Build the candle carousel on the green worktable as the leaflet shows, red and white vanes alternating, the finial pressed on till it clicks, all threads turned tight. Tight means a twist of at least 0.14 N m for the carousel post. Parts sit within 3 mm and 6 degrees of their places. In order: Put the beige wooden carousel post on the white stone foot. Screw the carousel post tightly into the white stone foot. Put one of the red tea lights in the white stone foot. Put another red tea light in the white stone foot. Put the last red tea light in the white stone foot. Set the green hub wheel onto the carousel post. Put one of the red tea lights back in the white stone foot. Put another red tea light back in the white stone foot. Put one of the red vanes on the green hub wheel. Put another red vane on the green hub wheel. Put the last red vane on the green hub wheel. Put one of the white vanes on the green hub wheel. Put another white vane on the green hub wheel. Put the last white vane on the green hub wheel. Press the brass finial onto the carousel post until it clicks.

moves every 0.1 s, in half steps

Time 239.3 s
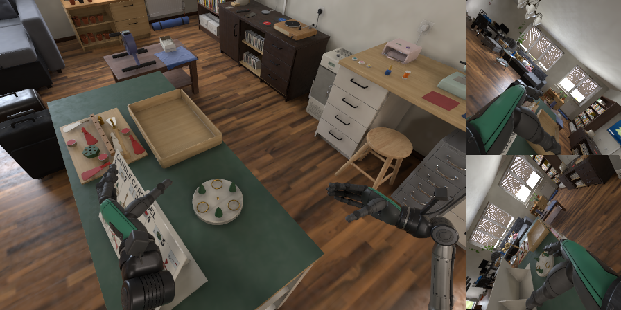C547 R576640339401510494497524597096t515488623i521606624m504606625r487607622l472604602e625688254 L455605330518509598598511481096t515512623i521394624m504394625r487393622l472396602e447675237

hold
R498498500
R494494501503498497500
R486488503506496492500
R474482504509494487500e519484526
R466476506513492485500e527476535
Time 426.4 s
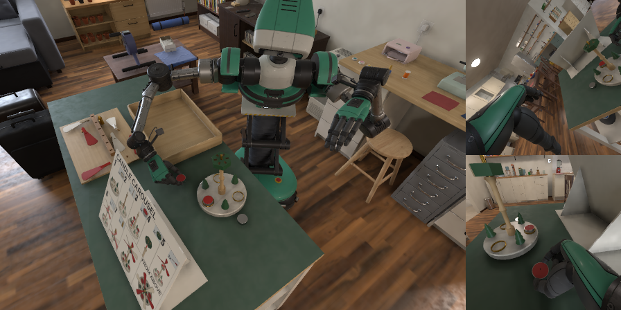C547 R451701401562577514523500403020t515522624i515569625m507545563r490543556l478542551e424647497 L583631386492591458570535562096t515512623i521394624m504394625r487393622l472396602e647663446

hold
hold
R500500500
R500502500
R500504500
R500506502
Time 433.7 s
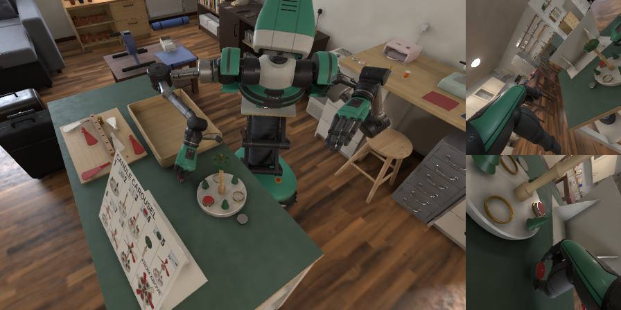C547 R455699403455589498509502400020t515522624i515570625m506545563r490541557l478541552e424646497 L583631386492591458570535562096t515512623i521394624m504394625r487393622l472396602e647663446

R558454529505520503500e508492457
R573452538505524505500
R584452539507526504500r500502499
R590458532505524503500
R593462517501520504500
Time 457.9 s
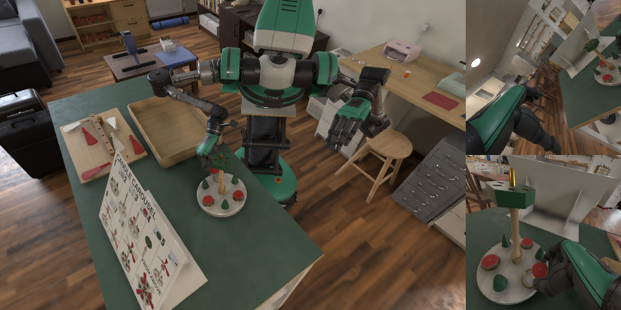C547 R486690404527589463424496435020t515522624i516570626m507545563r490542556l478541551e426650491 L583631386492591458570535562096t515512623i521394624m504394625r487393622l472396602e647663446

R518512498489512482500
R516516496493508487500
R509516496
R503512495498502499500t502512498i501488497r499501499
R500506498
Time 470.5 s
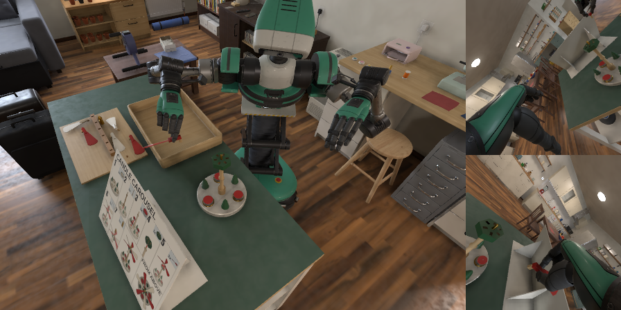C547 R460636391483591463528469409000t516536624i516556624m507545563r490542556l478542551e425641494 L583631386492591458570535562096t515512623i521394624m504394625r487393622l472396602e647663446

R602522471509518504500
R592522472508518506500
R579524477506516509500t502515494r499501500
R560524483504512507500
R541520490501508506500
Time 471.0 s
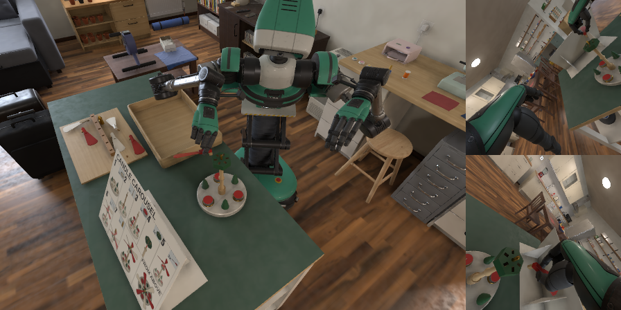C547 R482643385473593473515477404000t516536624i516556624m507545563r490543556l478542551e434642471 L583631385492591458570535562096t515512623i521394624m504394625r487393622l472396602e647663446

R521516495501504504500
R510510498
R502506500
hold
hold
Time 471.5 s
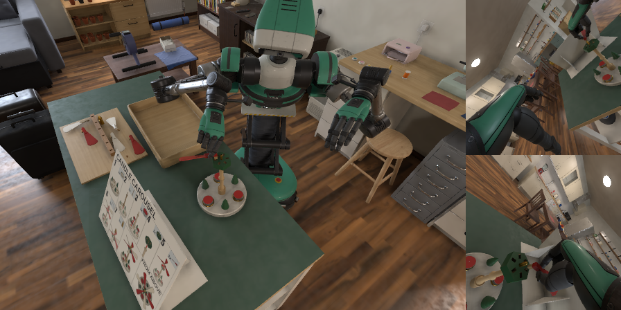C547 R485645384471592474514477404000t516537623i516556624m507545563r489543556l478542551e436643468 L583631386492591458570535562096t515512623i521394624m504394625r487393622l472396602e647663446

hold
R500500502502500501500
hold
R500502500503498503500
R500504500503496505500
R500504502503496505500
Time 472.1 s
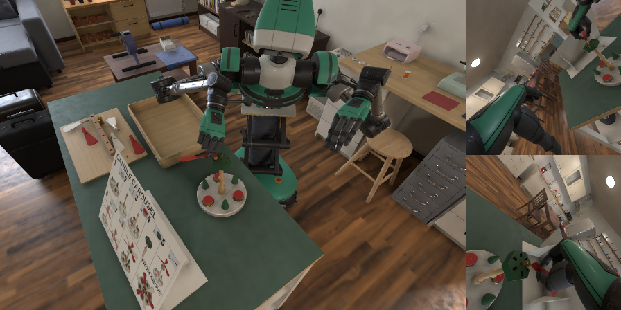C547 R485646384469592476516480403000t516537623i516556624m507545563r489543556l478542551e436642467 L583631386492591458570535562096t515512623i521394624m504394625r487393622l472396602e647663446

R500506502503496505500e500494500
R500508500
R498508500
R500510500
R500510502
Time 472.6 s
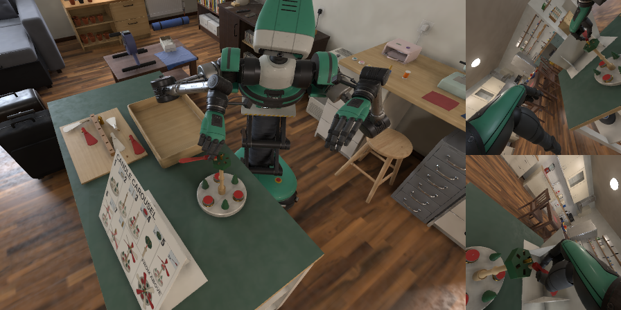C547 R485648384467592477518482403000t516537623i516556624m507545563r489543556l478542551e436642468 L583631386492591458570535562096t515512623i521394624m504394625r487393622l472396602e647663446

R500510502
R500510500
R500508500
R500504500
R500502500
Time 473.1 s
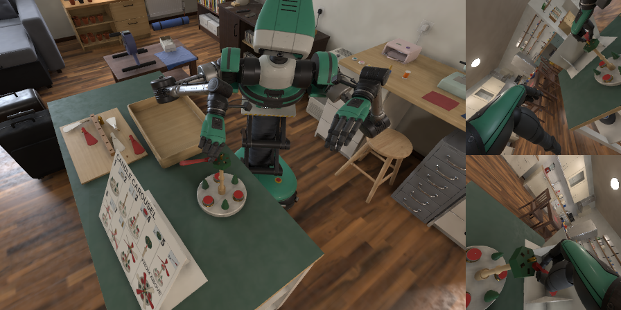C547 R485651384467592477518482403000t516537623i516556624m507545563r489543556l478542551e436643468 L583631386492591458570535562096t515512623i521394624m504394625r487393622l472396602e647663446

hold
hold
hold
R500500502
Rt501508498i501494498
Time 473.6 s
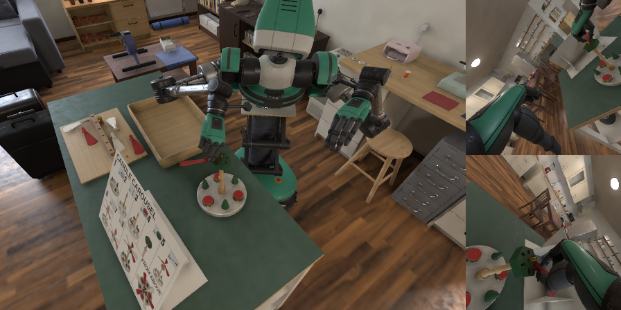C547 R485651384467592477518482403000t516537623i516556625m507545563r489543556l478542551e436643468 L583631386492591458570535562096t515512623i521394624m504394625r487393622l472396602e647663446

Rt500499500i500499500
Ri500501500
Rt500499500i500501500
R500500500t500499500i500502500
Rt500497500i499502500
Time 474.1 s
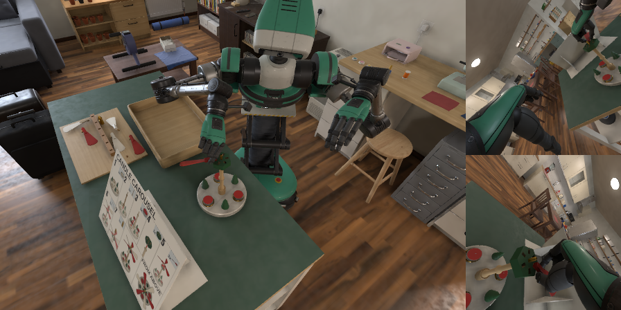C547 R485651384467592477518482403003t515534624i516559625m507545563r489543556l478542551e436643468 L583631386492591458570535562096t515512623i521394624m504394625r487393622l472396602e647663446

Rt500497500i499503500
Rt500497500i499503500m500499503r500499502l500499502
Rt500497500i500503500m500498504r501497504l500499503
Ri500503500m500497505r500498506l501498506
Rm500500506r500500504l501499503
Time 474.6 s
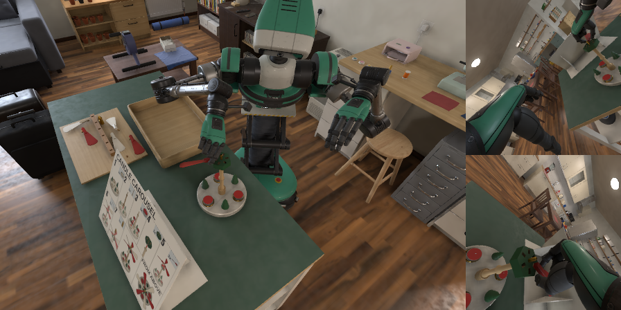C547 R485651384467592477518482403008t515530624i516564625m507542568r490540561l478540555e436643468 L583631386492591458570535562096t515512623i521394624m504394625r487393622l472396602e647663446

Rt500499501r500500503l501498503
Rm499501504r500500502l501499503
Rr500500502
Rm500500502r500500502l500500502
R500498500i499501501m500500502r500500502
R500496500
R500492500
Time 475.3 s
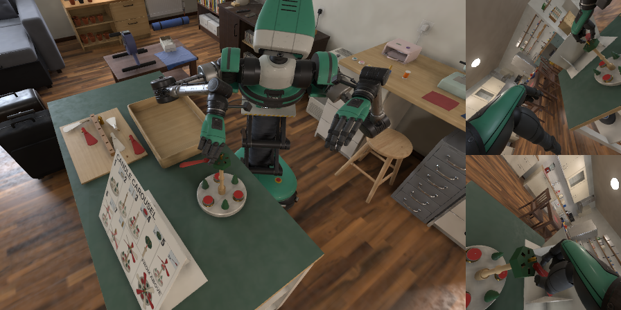C547 R485651384467592477518482403011t515529625i515566626m506543574r490540566l479539559e436643468 L583631386492591458570535562096t515512623i521394624m504394625r487393622l472396602e647663446

R500486502
R495482503i500499499
R487480507500502498500
R473484515497502495500
R457492525494504491500
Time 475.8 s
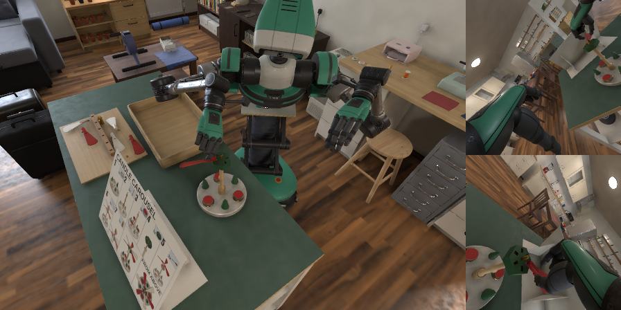C547 R482647386469592476517481403010t515529625i515565625m506543574r490540566l479539559e434642471 L583631386492591458570535562096t515512623i521394624m504394625r487393622l472396602e647663446

R438500534491506490500
R419510538490506486500
R406518537488508484500
R400524537486508485500
R397526535489510488500
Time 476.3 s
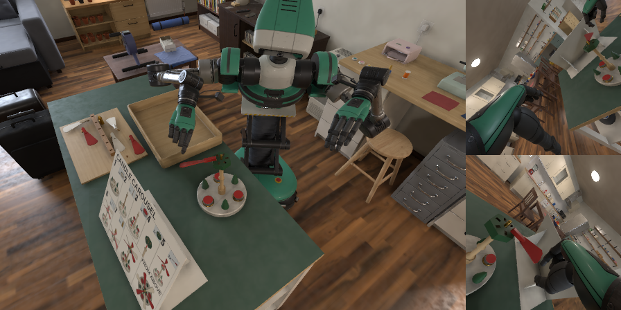C547 R460650395478592468508469405010t515529625i515565625m506543574r490540566l479539559e424642500 L583631386492591458570535562096t515512623i521394624m504394625r487393622l472396602e647663446

R397526535489510490500
R400528537492512494500e507478603
R403528540495514497500e513484585
R406526545498516499500e516484576
R408528553500518500500e520484573
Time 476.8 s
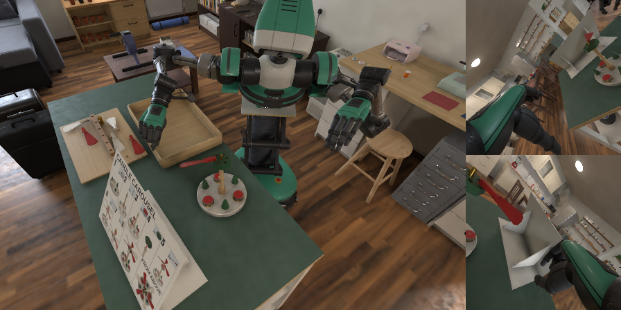C547 R433657406478591464494462407010t515529625i515565625m506543575r490540566l479539559e426636527 L583631386492591458570535562096t515512623i521394624m504394625r487393622l472396602e647663446

R411528559500518502500e523486569
R414528562501518504500e526488564
R417530563503520503500e527488559
R419532565503520503500e527490553
R419530565501518504500e528492547
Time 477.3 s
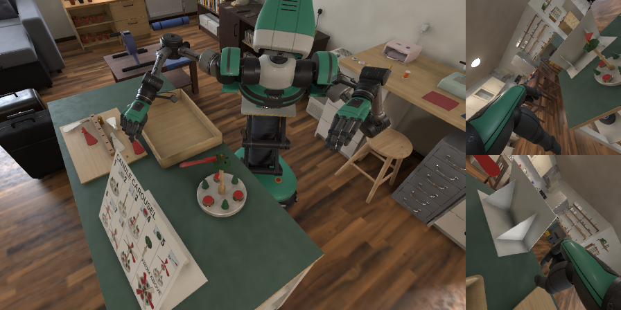C547 R410665423470591470479463410010t515529625i515565625m506543575r490540566l479539559e433633544 L583631386492591458570535562096t515512623i521394624m504394625r487393622l472396602e647663446

R417528563501518504500e524496539
R414530560501520504500
R411530557500520502500
R410530553500518502500
R409528551501518504500
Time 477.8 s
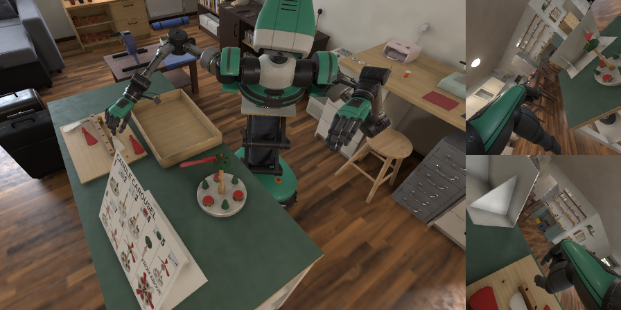C547 R385673439463590476464462414010t515529625i515565625m506543575r490540566l479539559e438631551 L583631386492591458570535562096t515512623i521394624m504394625r487393622l472396602e647663446

R407528549503520503500e500508500
R407530549506520501500e494508493
R407530549510522500500
R407526547512524499500
R407528547516524496500
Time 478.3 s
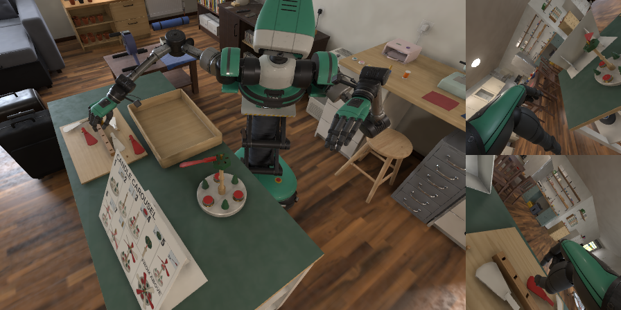C547 R360681453460591489448468421010t515529625i515565625m506543575r490540566l479539559e436632548 L583631386492591458570535562096t515512623i521394624m504394625r487393622l472396602e647663446

R407528547519526495500
R412530544519524493500
R423530537517522494500
R436528532515518494500
R452526522511512495500
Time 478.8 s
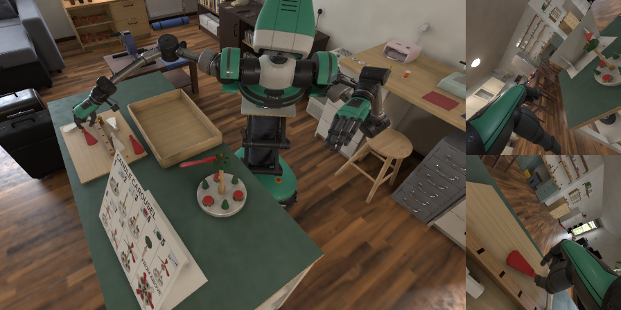C547 R337690466466593512431484430010t515529625i515565625m506543575r490540566l479539559e429633535 L583631386492591458570535562096t515512623i521394624m504394625r487393622l472396602e647663446

R470520513506508499500
R485514508
R493508504
hold
hold
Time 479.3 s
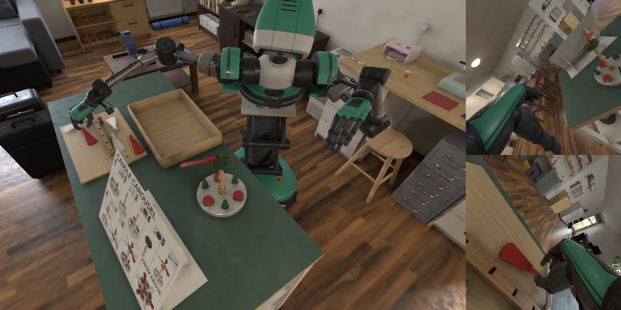C547 R333693468467593515428486432010t515529625i515565625m506543575r490540566l479539559e427634532 L583631386492591458570535562096t515512623i521394624m504394625r487393622l472396602e647663446

hold
R498504500
R496512501501500498500
R494520501
R492524502
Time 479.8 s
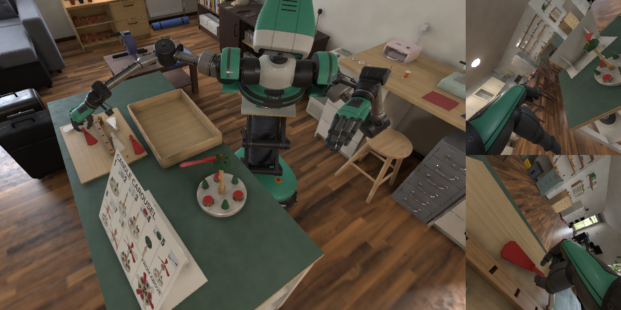C547 R332697468468593516428487432010t515529625i515565625m506543575r490540566l479539559e427635530 L583631386492591458570535562096t515512623i521394624m504394625r487393622l472396602e647663446

R493520504
R495514503
hold
hold
Rt500504499i500498500
Rt500506500i500496501
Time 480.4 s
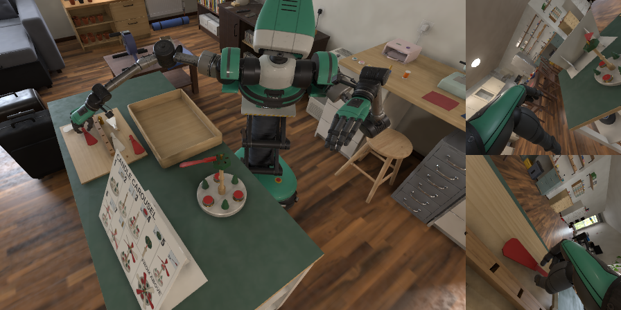C547 R331699469468593516428487432009t515530625i515564625m506543574r490540566l479539559e426636529 L583631386492591458570535562096t515512623i521394624m504394625r487393622l472396602e647663446

Ri500496500
Rt500504500i501494500
Rt500505500i501494500
Rt500503500i500499500
Rt501506498i501494498m500500499
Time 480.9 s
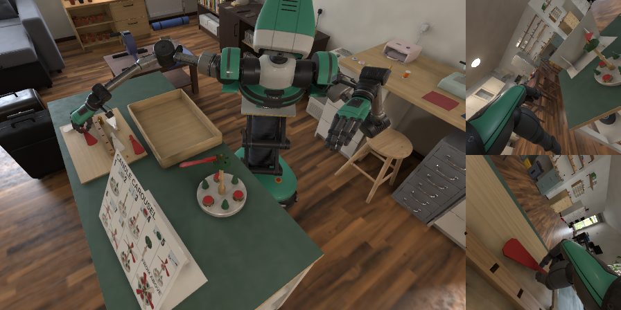C547 R331699469468593516428487432001t515535625i516560626m506543574r490540566l479539559e426636529 L583631386492591458570535562096t515512623i521394624m504394625r487393622l472396602e647663446

Rt501512495i502487495m500500497r500500497l501500498
Rt502516493i503483493
Rm500500497r500500497l501500497
Ri503484494m500500497r500500497
Rt501515495m500500497l501500497
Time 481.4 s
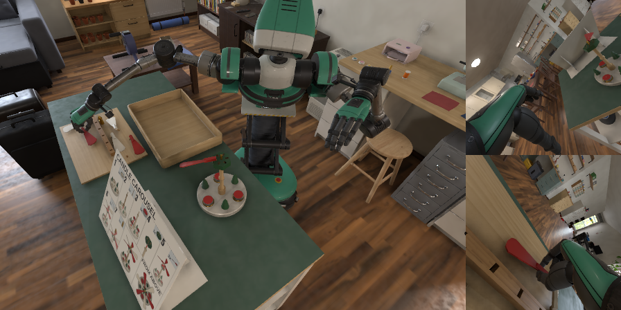C547 R331699469468593516428487432000t515538623i516558625m506544570r490540562l479539556e426636529 L583631386492591458570535562096t515512623i521394624m504394625r487393622l472396602e647663446

Rm500500497r500500497
hold
Ri502483493m500500497r500501497l500500498
hold
Rt502514495m500500497r500501498l500501498
R500502500
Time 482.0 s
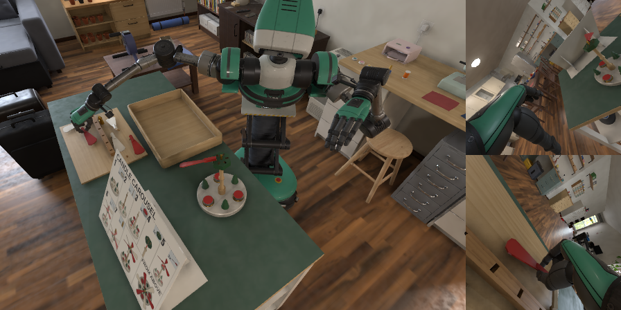C547 R331699469468593516428487432000t515538624i516558625m506544565r490541557l479540552e426636529 L583631386492591458570535562096t515512623i521394624m504394625r487393622l472396602e647663446

hold
Rm500501498r499501499l500501499
hold
hold
R502494500
R506484499500498500500e503504512
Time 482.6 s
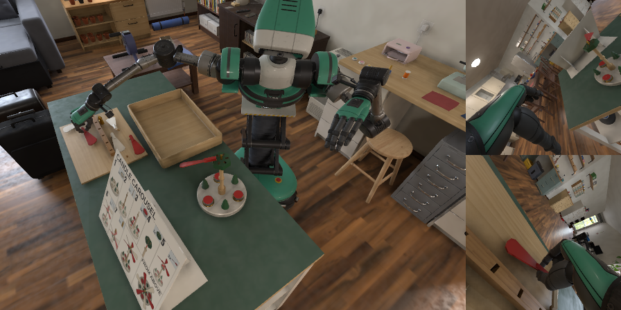C547 R331699468468593516428487431000t515538624i516558625m506545563r490542556l479541551e426636529 L583631386492591458570535562096t515512623i521394624m504394625r487393622l472396602e647663446

R515472494498494500500
R526466490496490501500r500501499l500501500
R543462483495482503500
R558458478493476504500
R573462472491470504500
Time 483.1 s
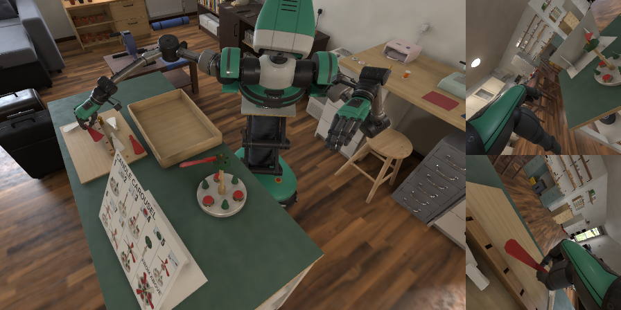C547 R342689464463593506440482422000t515538624i516558625m506545563r490543556l478542551e430633538 L583631386492591458570535562096t515512623i521394624m504394625r487393622l472396602e647663446

R585468467491466504500
R590472466491464504500
R592472463491464504500
R591472461493464504500e521506534
R591472461495464503500e518512531
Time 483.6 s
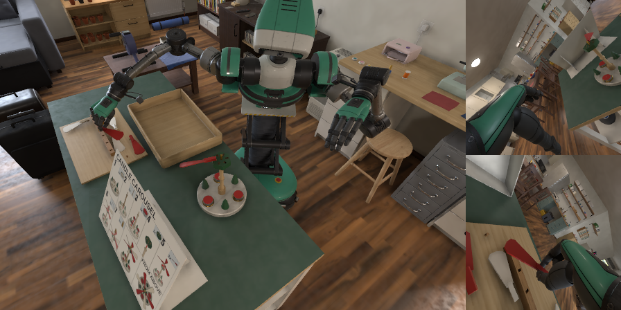C547 R366681453459590487470473408000t515538624i516558625m506545563r490543556l478542551e437631550 L583631386492591458570535562096t515512623i521394624m504394625r487393622l472396602e647663446

R593472461497464503500e516510523
R595472460498466500500e512506518
R595470458502466500500e504506507
R594468456506466499500e498506500
R597470458506466501500e494506493
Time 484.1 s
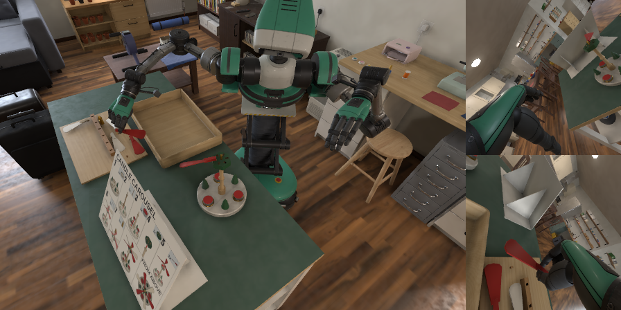C547 R392673442464590476501475403000t515538624i516558625m506545563r490543556l478542551e439632554 L583631386492591458570535562096t515512623i521394624m504394625r487393622l472396602e647663446

R597470458506468501500e491506490
R596468456504468499500
R596470456504466499500
R595470458504466501500
R593468459504466501500
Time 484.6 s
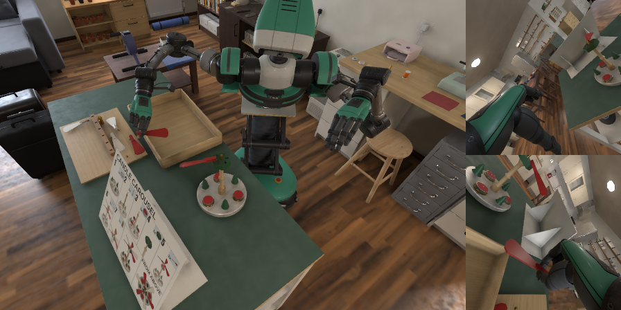C547 R419665430471591471530480407000t515538624i516558625m506545563r490543556l478542551e436634549 L583631386492591458570535562096t515512623i521394624m504394625r487393622l472396602e647663446

R593468459504466499500
R595470458504466499500
R595470458502466501500
R593470459502466501500
R593470459502468501500
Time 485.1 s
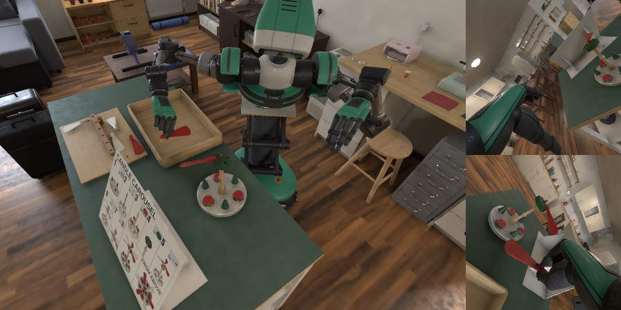C547 R445657418480592466559483421000t515538624i516558625m506545563r490543556l478542551e428635535 L583631386492591458570535562096t515512623i521394624m504394625r487393622l472396602e647663446

R595470458504468501500
R594470456506468501500
R594470456509468502500
R594468456511468503500
R594468456515468504500
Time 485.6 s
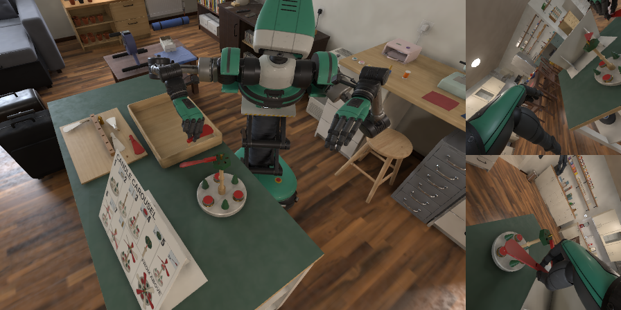C547 R471649406488594469580491441000t515538624i516558625m506545563r490543556l478542551e423640505 L583631386492591458570535562096t515512623i521394624m504394625r487393622l472396602e647663446

R594470456516470506500e528510351
R594472456516472506500t503514495e541496364
R586476463514474507500
R573486470512476505500
R554496477509482504500
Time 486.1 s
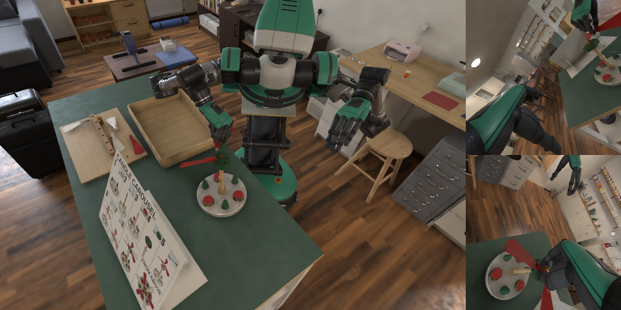C547 R493644396489597480593502462000t516538624i516558625m506545563r490543556l478542551e434641471 L583631386492591458570535562096t515512623i521394624m504394625r487393622l472396602e647663446

R537502483505488503500
R518506491502494501500
R505506497
R502504500
hold
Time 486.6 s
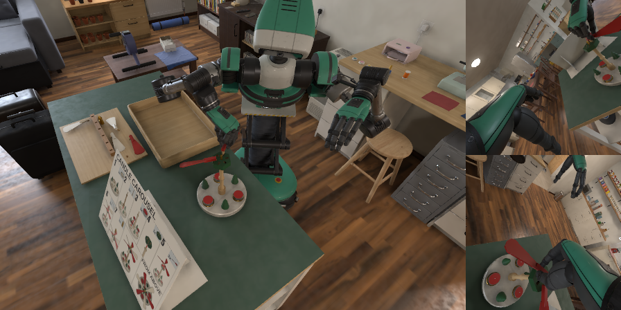C547 R497645394489598481594504466000t516538624i516558625m506545563r490543556l478542551e438640465 L583631386492591458570535562096t515512623i521394624m504394625r487393622l472396602e647663446

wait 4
R499498502
hold
R500498500
hold
hold
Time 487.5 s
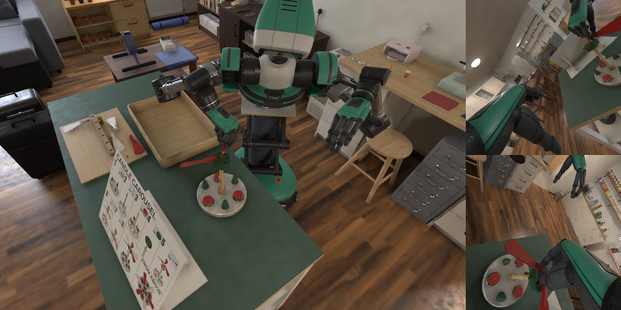C547 R497645394489598481594504466000t516538624i516558625m506545563r490543556l478542551e438640465 L583631386492591458570535562096t515512623i521394624m504394625r487393622l472396602e647663446

hold
R500500500501498498500
R500502500503498497500
R498504500505498497500
R498506500505498497500
R500508500
